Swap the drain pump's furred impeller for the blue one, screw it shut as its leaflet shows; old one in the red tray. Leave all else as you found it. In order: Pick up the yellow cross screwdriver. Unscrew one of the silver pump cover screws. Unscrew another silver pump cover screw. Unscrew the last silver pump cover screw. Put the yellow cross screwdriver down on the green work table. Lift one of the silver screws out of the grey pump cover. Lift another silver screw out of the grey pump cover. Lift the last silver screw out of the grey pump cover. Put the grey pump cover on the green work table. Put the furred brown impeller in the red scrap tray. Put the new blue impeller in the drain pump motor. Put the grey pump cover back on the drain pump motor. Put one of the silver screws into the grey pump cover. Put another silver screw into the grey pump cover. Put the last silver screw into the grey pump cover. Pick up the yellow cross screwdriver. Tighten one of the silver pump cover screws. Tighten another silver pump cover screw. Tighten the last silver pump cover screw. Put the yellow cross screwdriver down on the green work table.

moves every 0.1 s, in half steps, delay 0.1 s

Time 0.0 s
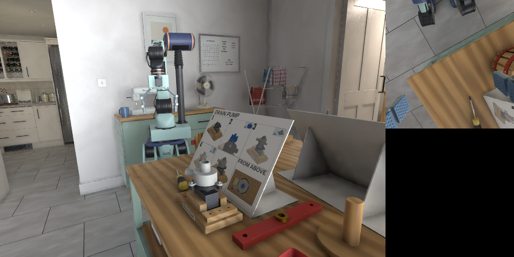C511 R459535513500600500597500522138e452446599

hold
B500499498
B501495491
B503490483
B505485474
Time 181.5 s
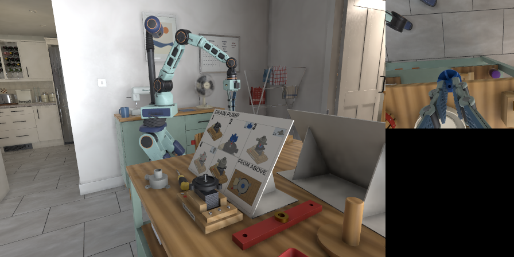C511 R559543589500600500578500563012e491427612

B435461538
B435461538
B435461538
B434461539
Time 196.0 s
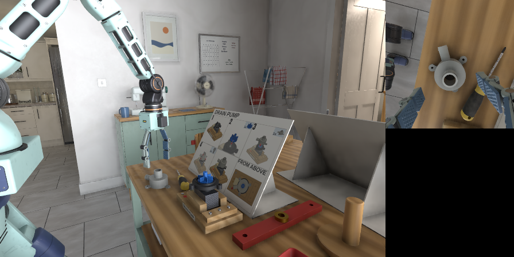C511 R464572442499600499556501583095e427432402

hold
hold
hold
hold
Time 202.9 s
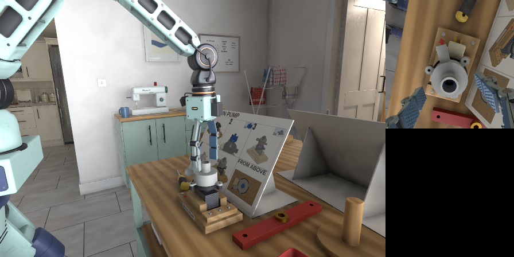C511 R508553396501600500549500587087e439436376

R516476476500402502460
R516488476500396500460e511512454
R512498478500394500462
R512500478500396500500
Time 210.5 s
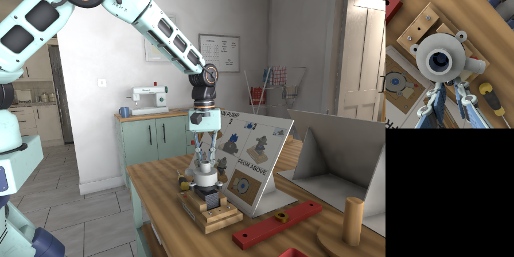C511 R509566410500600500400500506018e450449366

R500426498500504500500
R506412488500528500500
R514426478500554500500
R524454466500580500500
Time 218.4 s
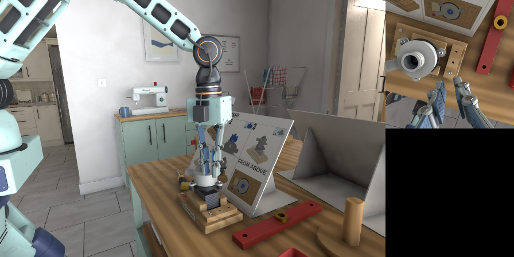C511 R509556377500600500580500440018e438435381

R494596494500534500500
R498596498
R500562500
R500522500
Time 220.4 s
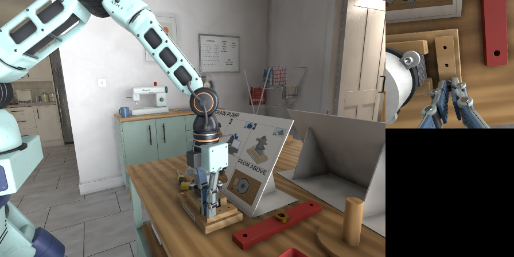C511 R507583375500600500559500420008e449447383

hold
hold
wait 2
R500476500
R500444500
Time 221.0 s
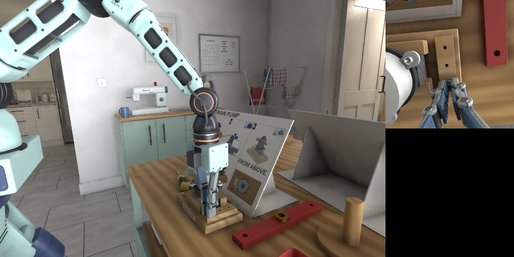C511 R507583375500600500559500420007e449447383

R500410500
R496398502e454448497
R484402518500506502500e448448503
R468420538500514502500e446452517
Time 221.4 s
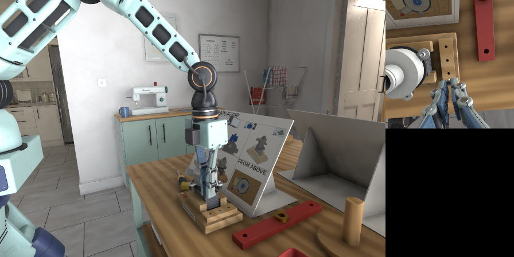C511 R507566375501600500559499420007e441438383

R451458561498520502500e452462531
R441496575500524502500
R455534556500518502500
R480552526
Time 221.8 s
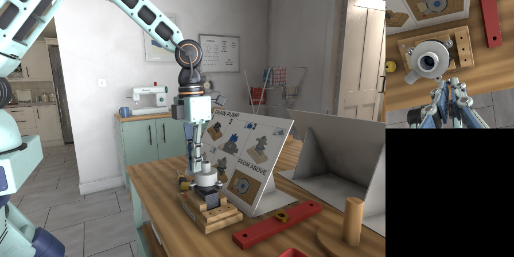C511 R498556387501600500548500412007e430429388

R496538506
hold
R498500500
hold
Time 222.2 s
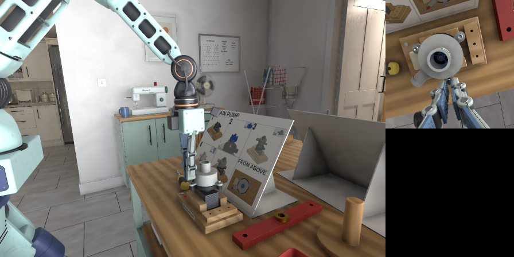C511 R495563391500600500545500411007e432432391

R500502500500502500500
R502504500
R502510500
R502512500
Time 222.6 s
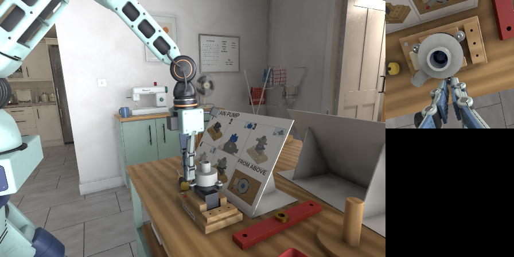C511 R495563391500600500544500410007e432432391

R500512500
hold
hold
hold
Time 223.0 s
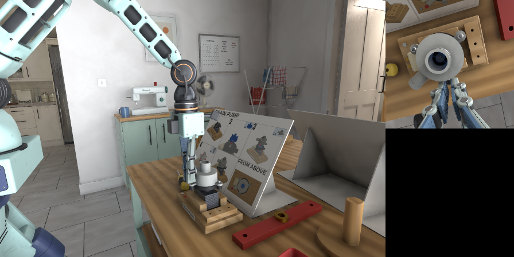C511 R495566391500600500544500410007e434433391

R500504500
R500508500
hold
R500502500
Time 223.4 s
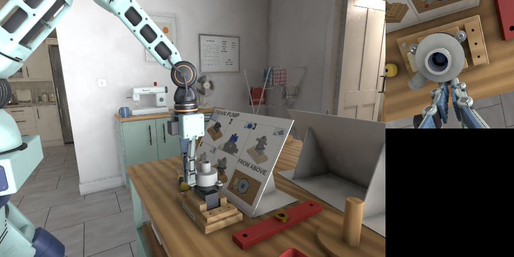C511 R495566391500600500544500410007e434433391

hold
hold
R500500498500500500510
hold
hold
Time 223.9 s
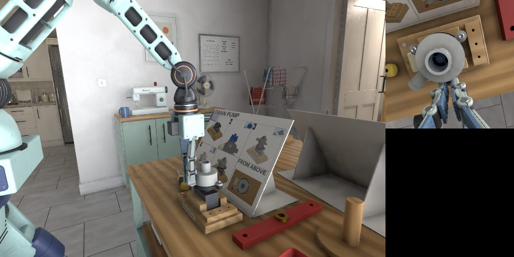C511 R495566391500600500544500410008e434433391

hold
R500500502
hold
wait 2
R500476500
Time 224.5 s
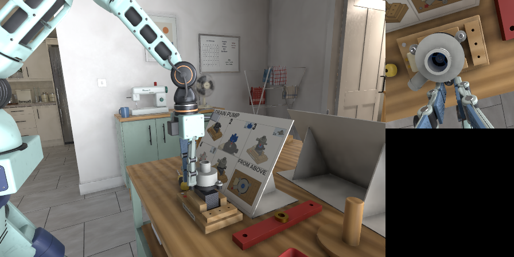C511 R495566391500600500544500410018e434433391

R500448502500498500500
R498420508500492498500
R496406518500484498529
R492426540502466496500
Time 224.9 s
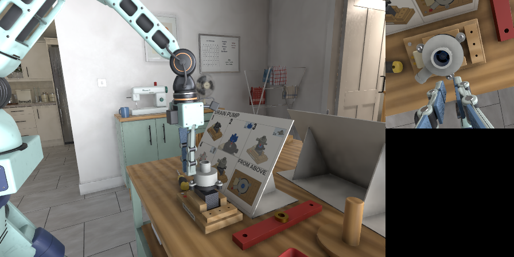C511 R495556392501600500546500411018e428429391

R489458558504450496500
R487486568506440496500
R487496570506440494500
R487500570508440494500
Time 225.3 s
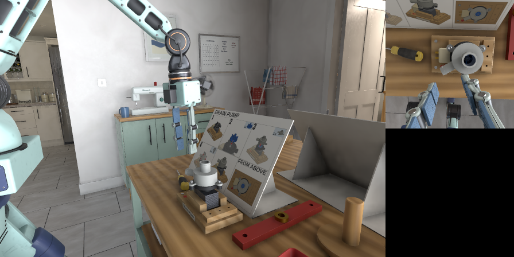C511 R493546402503600503573500431047e421423390

R489500568508440496500
R489502566510442498500
R489502570510440498500e516508490
R489508570510440498500
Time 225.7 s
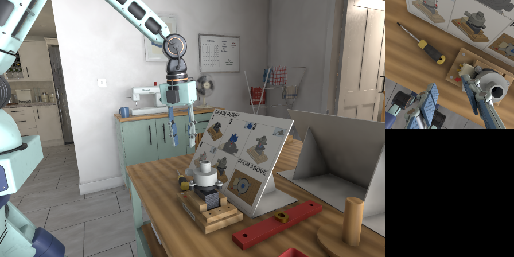C511 R491546417504599511595500469047e421423390

R489520566510442500500
R489548560508448502500
R491578552508456502500
R496600532506474500500
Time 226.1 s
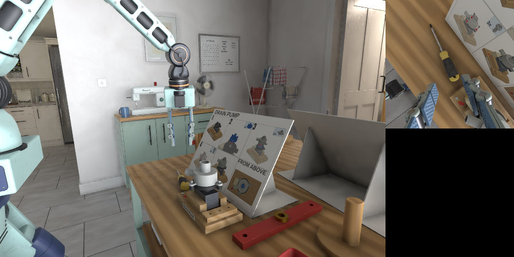C511 R489551431498599517599500512046e428428390

R500604510
R500588500
R502564498500500498500
R500534498
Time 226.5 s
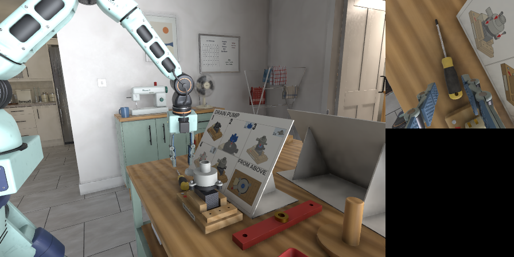C511 R488572436495598519597500524047e439439393

hold
hold
hold
hold
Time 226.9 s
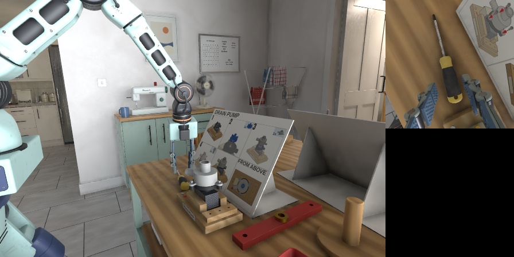C511 R488576436496598519597500524046e441441394

R500524500
R500548498
R502552498
R502542500
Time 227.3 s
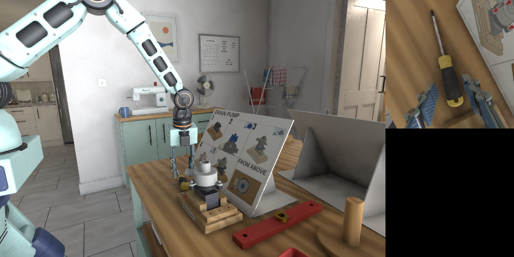C511 R488582435495598519597500524047e443444395

R500534500
R500530500e516522494
R500520500e512514492
Re504506498
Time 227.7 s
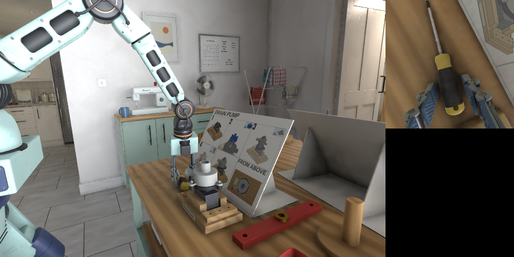C511 R488590435495598519597500524047e447449395

hold
hold
R500500498500500500460
R500500500500500500460
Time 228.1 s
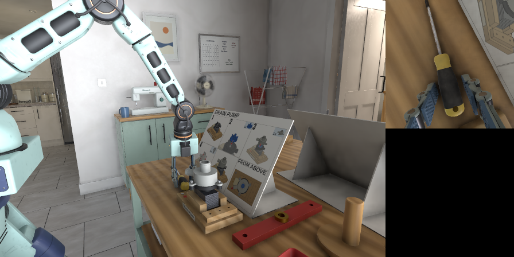C511 R489590436496598519597500524047e448450395

R500500500500500500460
R500500500500500502461
hold
R500500500
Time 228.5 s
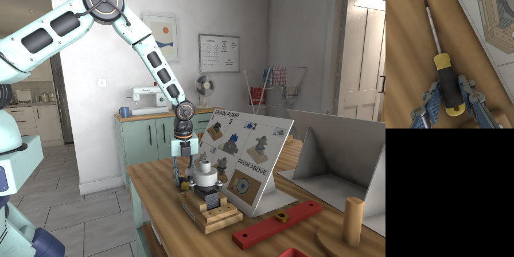C511 R489590435495598519597500524033e448450395

hold
hold
R500466500496500498500
R498430502486500496500
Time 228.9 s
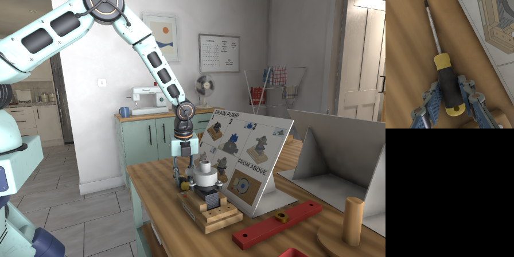C511 R488589435495598519597501524032e448450395

R496410506470496492500
R494410510456490488500
R492418514442486483500
R490430516434486477500
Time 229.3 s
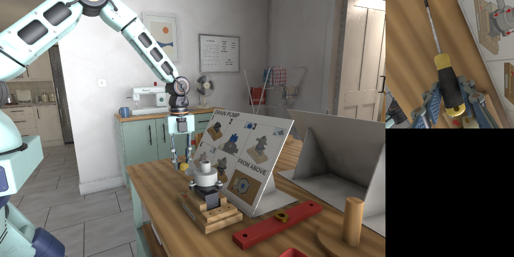C511 R488571436502600495596500529032e434440407

R490442516430484473500
R492448516430484471500
R492452514432482469500
R490454514434482469500
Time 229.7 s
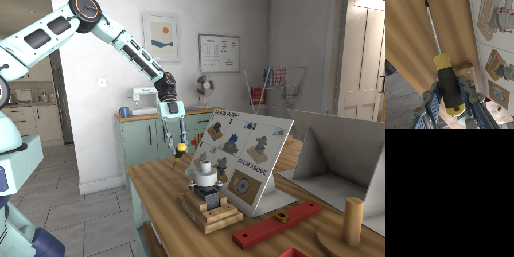C511 R486559440522584450592500539032e417444431

R490456514436482467500e437572583
R490460512438484463500e441580575
R490470510440484463500
R492486510444482463500
